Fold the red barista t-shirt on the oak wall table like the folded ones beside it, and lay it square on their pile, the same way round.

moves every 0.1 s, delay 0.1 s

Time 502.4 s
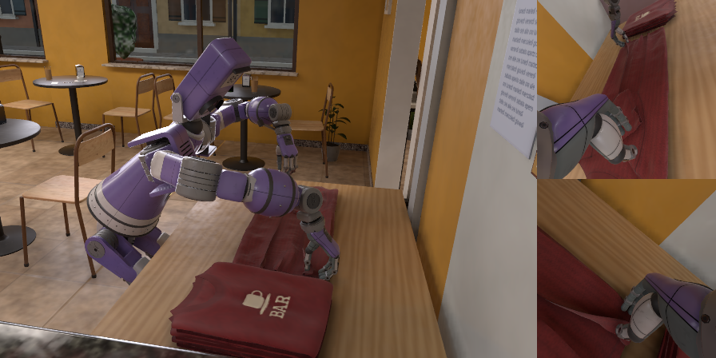C522 R533670510469595504594531488025t515526624i521565625m504567625r487568622e458594483 L514648650491598519456479587026t515474624i521433625m504432625r488432622e463607719

R504502499i501506501
R502501499
R501500499
R500497499
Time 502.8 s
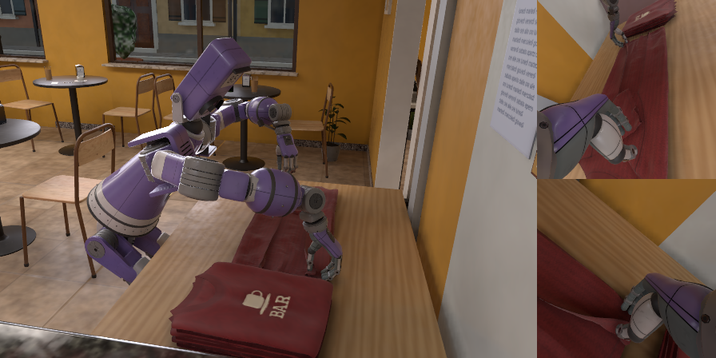C522 R534670510470595504594531488026t515526624i521566625m504567625r487568622e460594483 L514648650491598519456479587026t515474624i521433625m504432625r488432622e463607719

R500493499i500506500
R500489500m499501500
R500486500i499501500m500499500
R499484501500497499500i500497500
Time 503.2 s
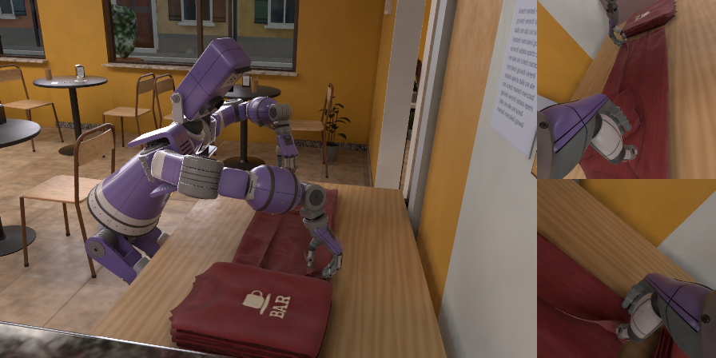C522 R535667510469595504594531488029t515526624i521572626m504568626r487568622e459593483 L514648650491598519456479587026t515474624i521433625m504432625r488432622e463607719

R497482502501493497500i500495500
R494481504501489495500
R490479507501487494500
R486478510500487494500
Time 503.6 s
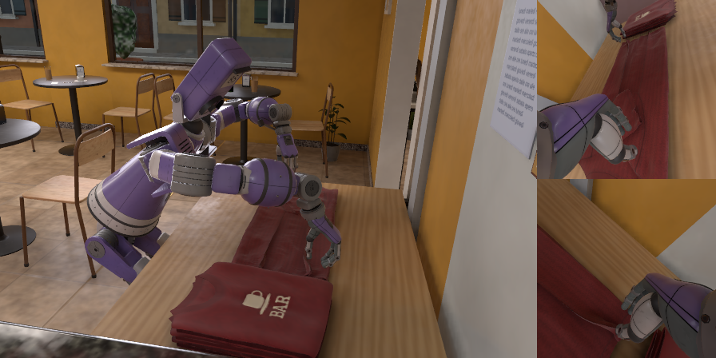C522 R533660511474597501597526499026t515526624i521567626m504567626r487568622e455591482 L514648650491598519456479587026t515474624i521433625m504432625r488432622e463607719

R482478512500487494500
R480478513501488494500
R481480513501489495500
R484483512501491496500
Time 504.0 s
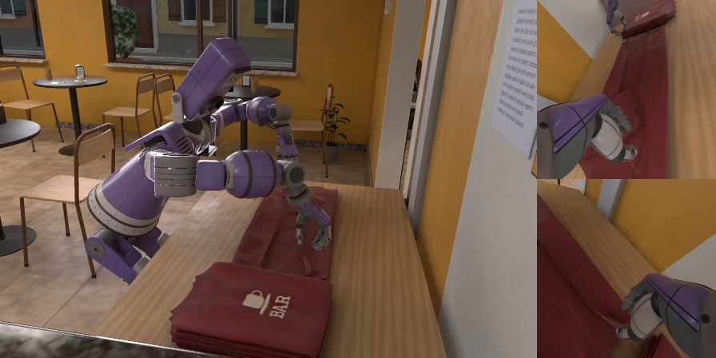C522 R526651516483599498597517516026t515526624i521567626m504567626r487568622e446590478 L514648650491598519456479587026t515474624i521433625m504432625r488432622e463607719

R489488509500494498500
R494494504500497499500
R498498502
hold
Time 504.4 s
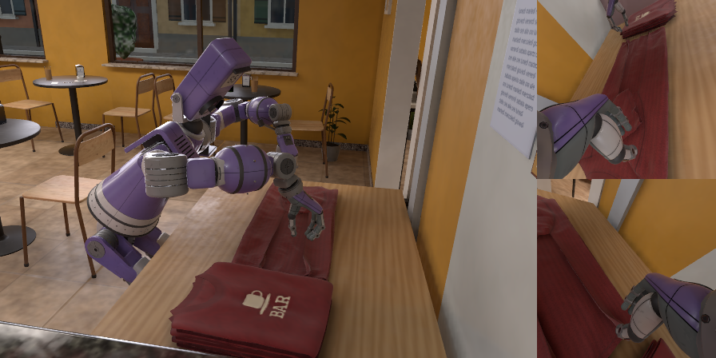C522 R522646519487599496596514524026t515526624i521567626m504567626r487568622e441589476 L514648650491598519456479587026t515474624i521433625m504432625r488432622e463607719

R500500500
hold
Rt500495500i500505500m500505500r500505500 L500500498t500505500i500495500m500496500r500495500
R500499499500499500500 L499499495
R500498499501498500500 L497497490499502499500
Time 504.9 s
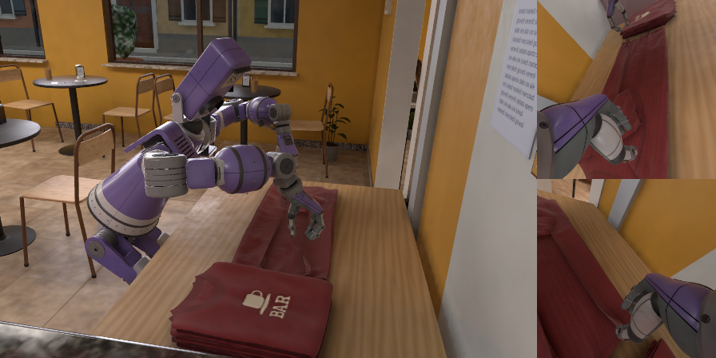C522 R522646519487599496596514524031t515524624i521570626m504570626r487571622e441589476 L514648650491598519456479587031t515476624i521430625m504430625r488429622e463607718

R499496499501497499500 L496494483499503499500
R498495500501496499500 L494491474498504500500m500499500
R498494499500495499500 L492490466498505500500
R498492499501494499500 L491489459497506499500
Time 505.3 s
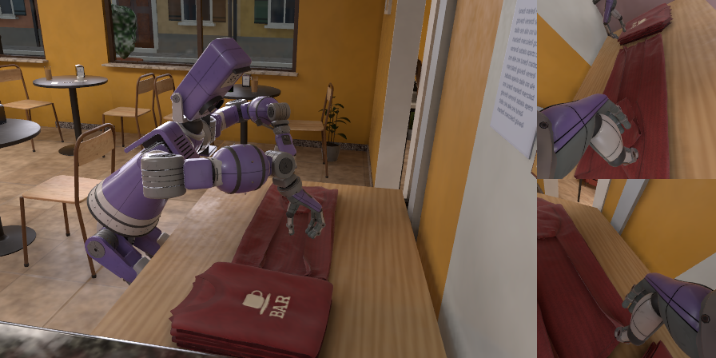C522 R522645519488599497595512528036t515521624i521572626m504572626r487573622e440590476 L512646641492598517460481590036t515479624i521428625m504428625r488427622e467607717

R497491499501494498500 L490489455497507499500
R497491498501493498500 L489489453497507499500
R497491498501493498500 L488491452497507499500e538495477
R498491498501493498500 L488493451497507499500
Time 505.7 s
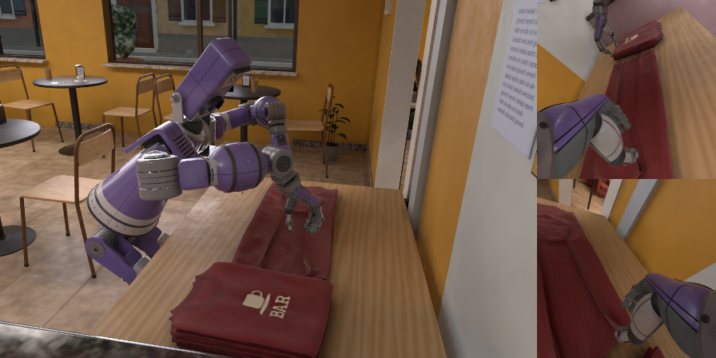C522 R521641518491600497592510537036t515521624i521572626m504572626r487573622e438590475 L507641623495599514469485594036t515479624i521428625m504428625r488427622e481607710

R497491498501493498500 L488495452497507499500
R497491498501493498500 L489497453496507499500
R497491499501492498500 L488498452496508499500
R497491499501492498500 L488500451496508499500e532496460
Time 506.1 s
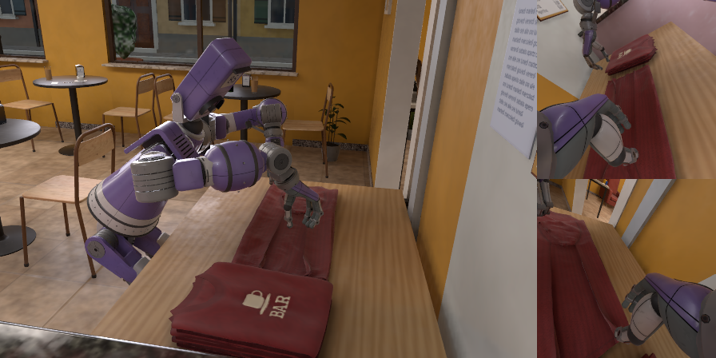C522 R520637517494600497588506547036t515521624i521572626m504572626r487573622e435591474 L502639603498599510478489597036t515479624i521428625m504427625r488427622e496605696

R497491498501493499500 L488501451496508499500
R497490498502493499500 L489501451496508500500
R498490498502493498500 L488502452496508500500
R498491498501493498500 L489503453496507499500
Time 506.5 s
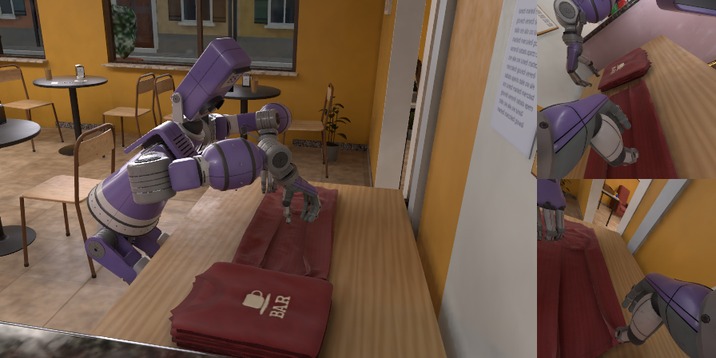C522 R519633517497600499583503556036t515521624i521572626m504572626r487573622e434592474 L496640583499600506490494599036t515479624i521428625m504427625r488427622e509604678

R497492499501494498500 L489503457497507499500
R498493499501494499500 L490503463497506500500e511501465
R498495499501495499500 L493504470497505500500e507501473
R499496500 L495503478
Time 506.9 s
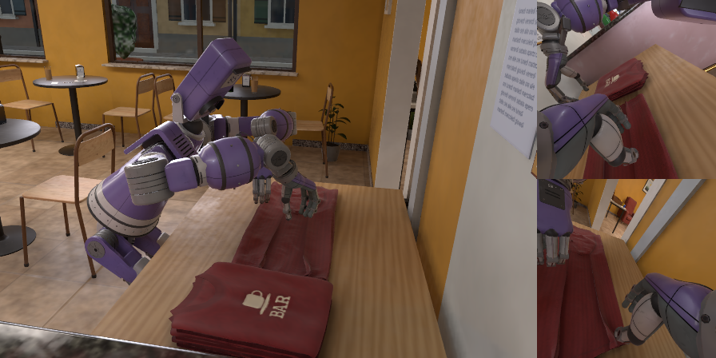C522 R518630516499600500577501563036t515521624i521572626m504572626r487573622e433592474 L491641566500600502499498600036t515479624i521428625m504427625r488427622e515605660

R499497500500498500500 L496502486498502500500
L498501493
hold
hold
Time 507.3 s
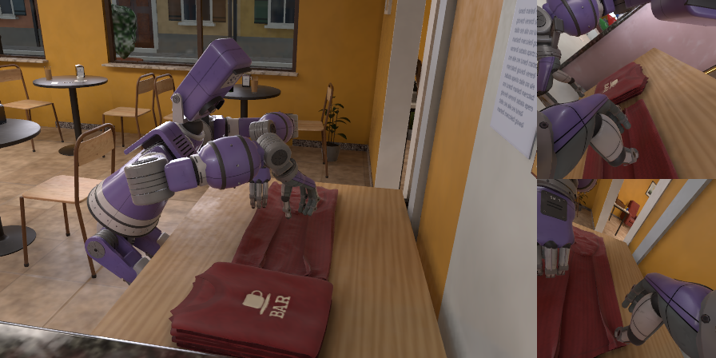C522 R517629516500600500576500565036t515521624i521572626m504572626r487573622e433592474 L490642560500600500502500600036t515479624i521428625m504427625r488427622e516606654

hold
hold
hold
L500499500
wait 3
R500500499
R500499498
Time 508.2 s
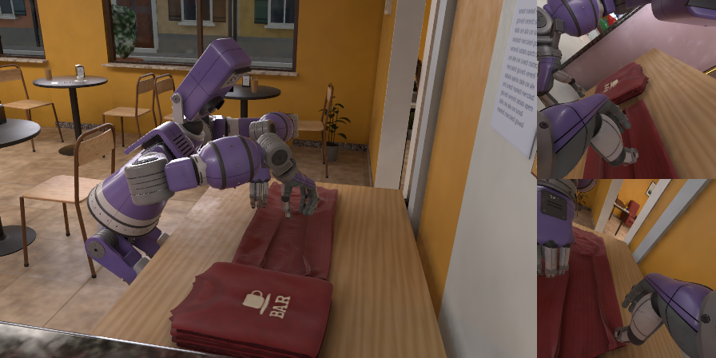C522 R518629516500600500576500565036t515521624i521572626m504572626r487573622e433592474 L490642560500600500502500600036t515479624i521428625m504427625r488427622e516606654

R499499494500501499500
R498499490499502499500
R498499487499503500500
R497498483499503500500
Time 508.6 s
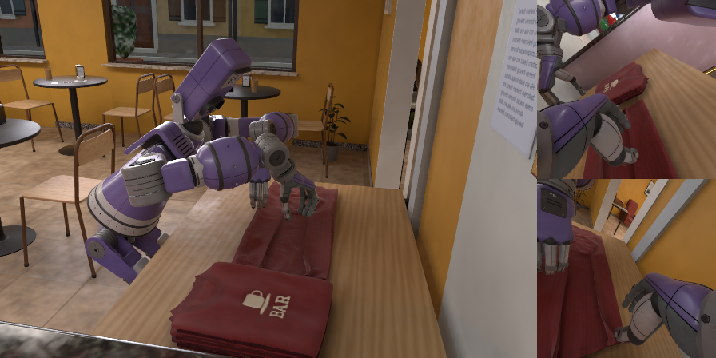C522 R517629513500600499577500564036t515521624i521572626m504572626r487573622e431593473 L490642560500600500502500600036t515479624i521428625m504427625r488427622e516606654

R496497479499504499500e488500498
R494497476499505499500e485499498
R493497474499505499500e485501498
R492499472499505500500e484503498
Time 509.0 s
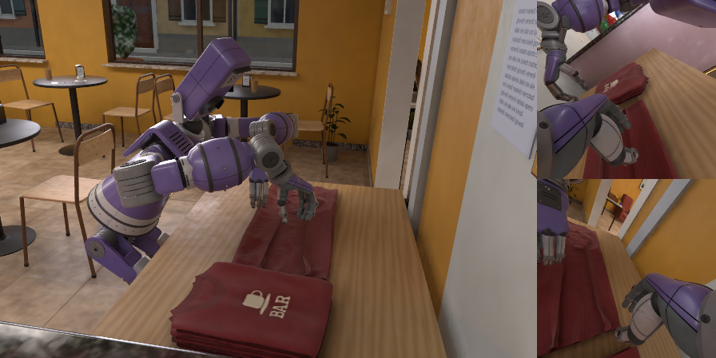C522 R515628505501600498581500559036t515521624i521572626m504572626r487573622e427593473 L490642560500600500502500600036t515479624i521428625m504427625r488427622e516606654

R491500470500506500500e483505498
R490501470500506500500e483507498
R488502470501505500500e483510498
R488504471502505499500e485513498
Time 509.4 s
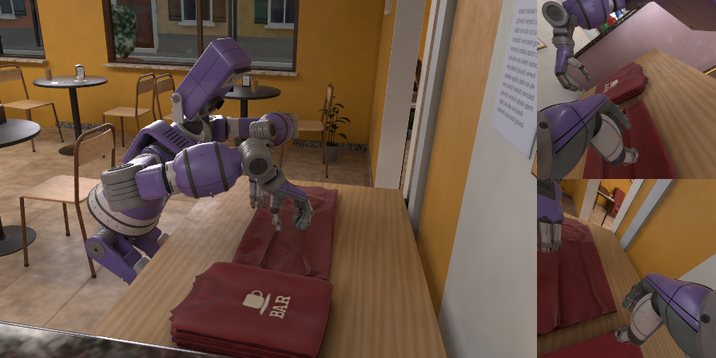C522 R510628493502600498585500552036t515521624i521572626m504572626r487573622e420595472 L490642560500600500502500600036t515479624i521428625m504427625r488427622e516606654

R488507472503504499500e485515499
R489509475504504500500e487516500
R490511479505503500500e492519499
R492513484505501500500e493520499
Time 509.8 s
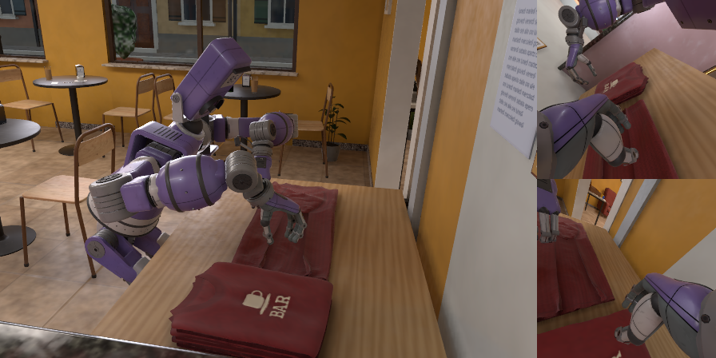C522 R505631482503600504588496547036t515521624i521572626m504572626r487573622e414601472 L490642560500600500502500600036t515479624i521428625m504427625r488427622e516606654

R494515488505499499500e496519500
R497516493506498499500e501523500 Le499501499
R501517498506497500500e505526501
R507518504507495499500e513527501
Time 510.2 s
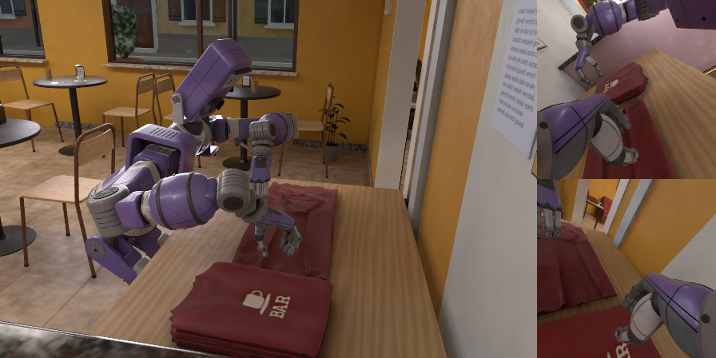C522 R503636478504599511588491547036t515521624i521572626m504572626r487573622e412610472 L490641560500600500502500600036t515479624i521428625m504427625r488427622e516606654

R511520510506493499500e516526502
R513516514505491499500e519520502
R515511517504490499500e521516503
R517509520503489499500e527512503
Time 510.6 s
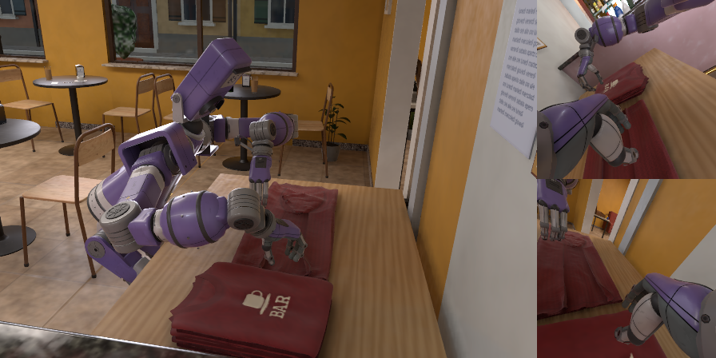C522 R507644482504598520582485556036t515521624i521572626m504572626r487573622e418620472 L490642560500600500502500600036t515479624i521428625m504427625r488427622e516606654

R519505522502489499500e528509504
R519503523501488499500e528506505
R520500525500487498500e529502505
R520497525498488498500e529497505
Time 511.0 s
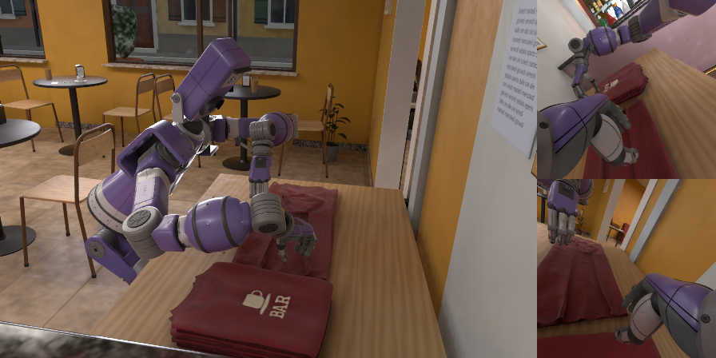C522 R515646491501597523571483568036t515521624i521572626m504572626r487573622e429624473 L490641560500600500502500600036t515479624i521428625m504427625r488427622e516606654

R518495524497488499500e528495506
R517492523496488499500e528492507
R516491522495489498500e526488506
R514490520494489498500e523486506
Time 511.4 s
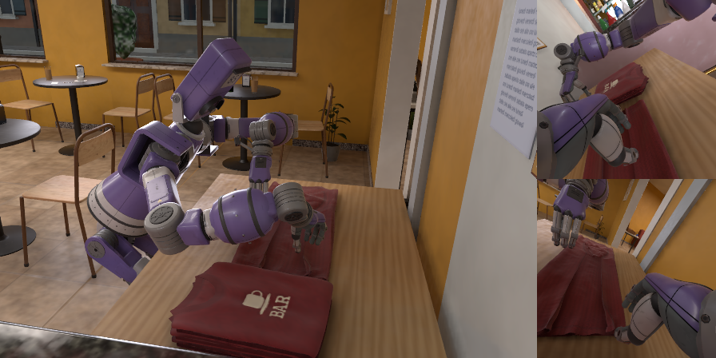C522 R523643501499598518558485580036t515521624i521572626m504572626r487573622e442622475 L490641560500600500502500600036t515479624i521428625m504427625r488427622e516606654

R512490517494490498500e521486506
R511489514495491499500e519487507
R509490512495493499500e517487506
R508490511494494499500e515487506
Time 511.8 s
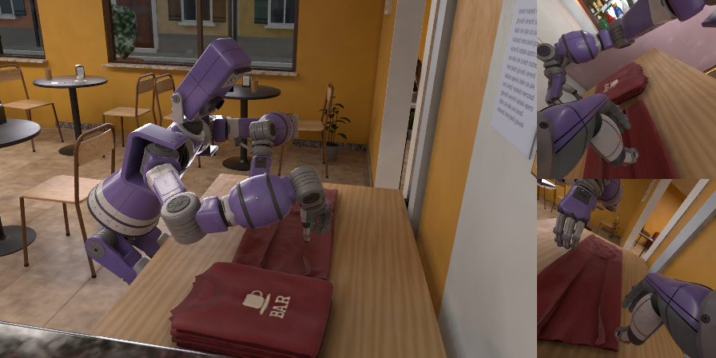C522 R528639507499599510545491589036t515521624i521572626m504572626r487573622e451617478 L490641560500600500502500600036t515479624i521428625m504427625r488427622e516606654

R507491509494494499500e511486505
R505491507495495499500e508487504
R504493505497496499500e506490503
R503495503497497499500
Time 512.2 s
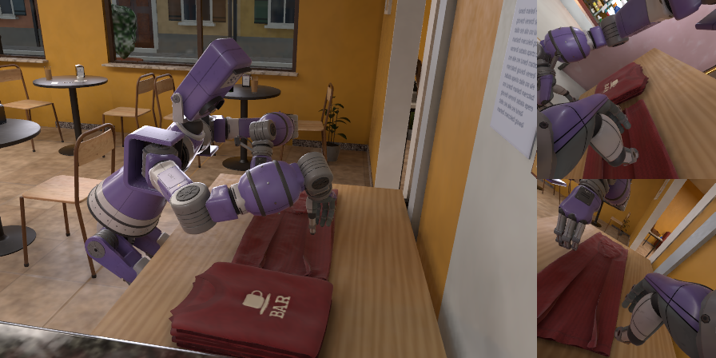C522 R531635510500600502538498592036t515521624i521572626m504572626r487573622e456611480 L490641560500600500502500600036t515479624i521428625m504427625r488427622e516606654

R502497502
hold
hold
R500500500
hold
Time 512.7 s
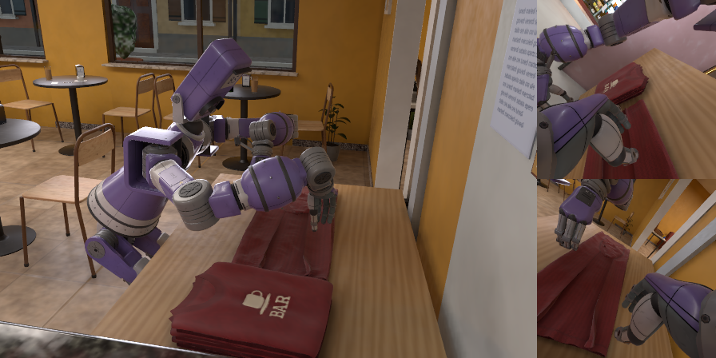C522 R532634511500600500537500593036t515521624i521572626m504572626r487573622e457609481 L490642560500600500502500600036t515479624i521428625m504427625r488427622e516606654

hold
R500502500 L499500495
R501505500 L498500489500501500500
R501510499500499500500 L496501478
R502514499 L494502469500501499500
R502518499500498500500 L492504463500501499500e501496461
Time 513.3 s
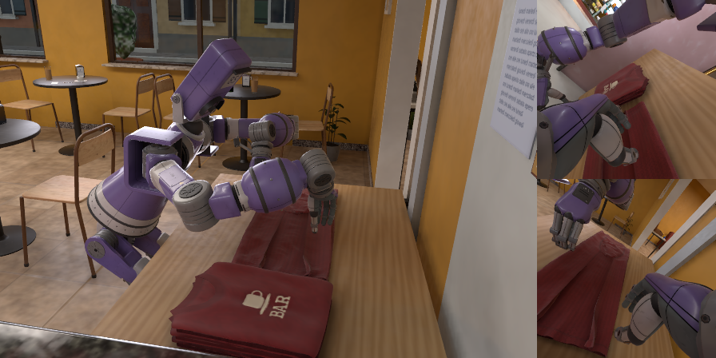C522 R532636511500600500536500593036t515521624i521572626m504572626r487573622e457610481 L489642556500600500503500600036t515479624i521428625m504427625r488427622e516606649

R502520499 L492506461500502500500e499497461
R502521499500498500500 L493508462500502500500
R503521499 L493509464
R503521499500498500500 L493511468499502500500
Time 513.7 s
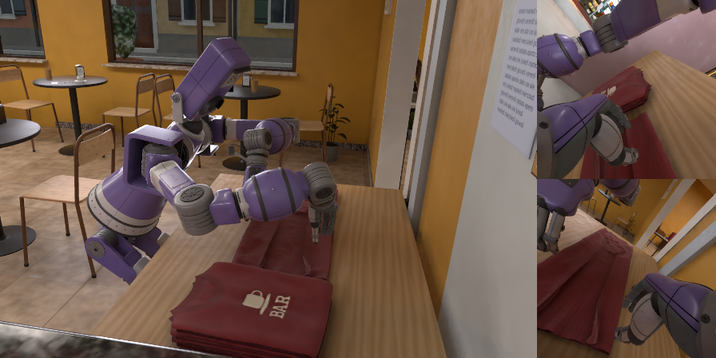C522 R533644510500600500534500594036t515521624i521572626m504572626r487573622e457613481 L485644540500600501505499600036t515479624i521428625m504427625r488427622e516605633

R503521499 L494512471
R502520499500499500500 L496515476499502500500
R502520500500498500500 L497519479e495503481
R502518500 L497524483500501500500e496504486
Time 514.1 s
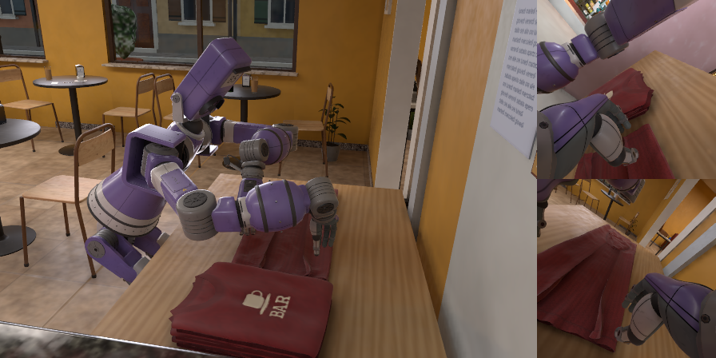C522 R534653510500600500532500595036t515521624i521572626m504572626r487573622e458616481 L482649528500600500508500600036t515479624i521428625m504427625r488427622e513609621

R502516499 L498525487e496509488
R502511499499499500500 L498521492500501500500e497511492
R501508500 L499513495
L500507498
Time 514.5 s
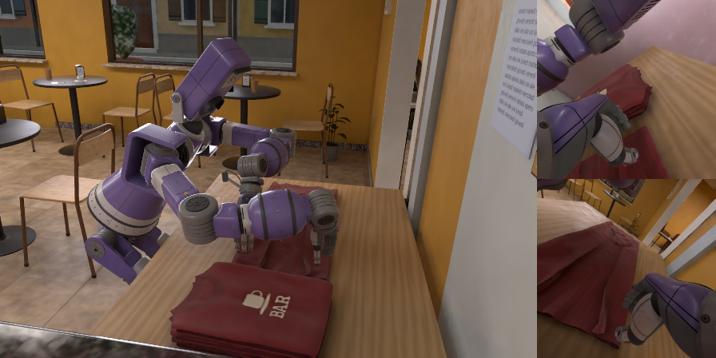C522 R535659510500600500530500595036t515521624i521572626m504572626r487573622e459619482 L481659522500600501509499600036t515479624i521428625m504427625r488427622e511611616

hold
hold
hold
R500502500 L500502500
R500506500501500500500 L499505500
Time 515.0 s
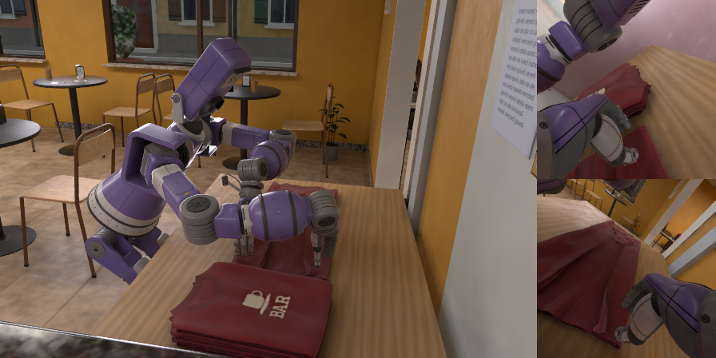C522 R535660510500600500530500596036t515521624i521572626m504572626r487573622e459619482 L481660522500600500509500600036t515479624i521428625m504427625r488427622e511613616

R500511500 L499510499
R501514500 L499514499
R501515500501500499500 L499515499
R501515500 L499515499
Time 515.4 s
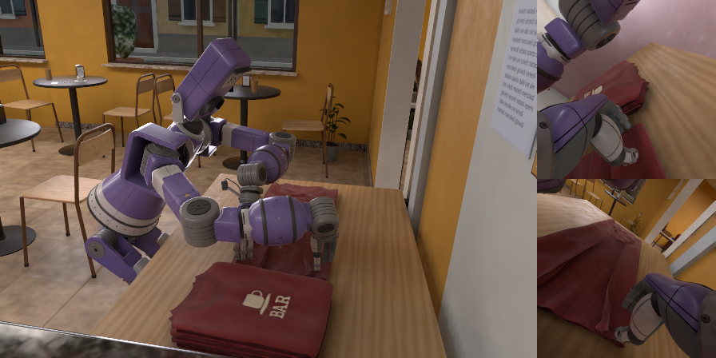C522 R535665510500600501530499596036t515521624i521572626m504572626r487573622e459621483 L481665521500600500509500600036t515479624i521428625m504427625r488427622e511615615

R500515500 L499515499
R501515500501500500500e500503501 L499516499e498514500
R501512500 L500512499e497517499
R501508500 L500508499e497515499
